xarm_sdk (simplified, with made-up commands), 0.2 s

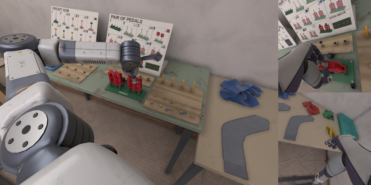R 425 -440 254, 0 0 -100, 100 0 0, 96, tips 15 -12 123, 21 106 124, 4 106 125, -13 107 122, -28 104 102. L 437 458 99, 0 0 -100, -59 -81 0, 15, tips 17 -25 106, 17 -68 108, 6 -44 74, -10 -41 64, -21 -39 59. Base. Head 47 46. Camera 105 59 534, 47 51 -72, 74 -68 0
right.set_servo_cartesian([425.3, -440.5, 254.1, -180.0, 0.0, 90.0])
right.set_gripper_position(850)
right.move_thumb(15.0, -12.0, 123.1)
right.move_index(21.1, 105.7, 124.2)
right.move_middle(4.0, 106.3, 125.3)
right.move_ring(-12.5, 106.7, 121.6)
right.move_little(-28.1, 104.4, 102.2)
left.set_servo_cartesian([436.6, 458.3, 99.1, -179.9, -0.1, -36.4])
left.set_gripper_position(135)
left.move_thumb(16.7, -25.5, 106.5)
left.move_index(17.1, -67.8, 107.8)
left.move_middle(6.2, -43.6, 73.5)
left.move_ring(-10.0, -41.2, 63.6)
left.move_little(-21.1, -38.9, 58.7)
base.move(0.0, 0.0, 0.0)
head.move(47.4, 45.8)

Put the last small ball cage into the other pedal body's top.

right.move_thumb(14.9, -12.0, 123.1)
left.set_servo_cartesian([436.2, 458.7, 106.6, -179.9, -0.1, -36.4])
left.set_gripper_position(134)
left.move_thumb(17.1, -25.4, 106.9)
left.move_index(17.4, -67.6, 107.7)
left.move_middle(6.2, -43.7, 73.6)
left.move_ring(-10.4, -41.1, 65.4)
left.move_little(-20.7, -39.0, 58.9)
base.move(-0.1, 0.0, 0.0)
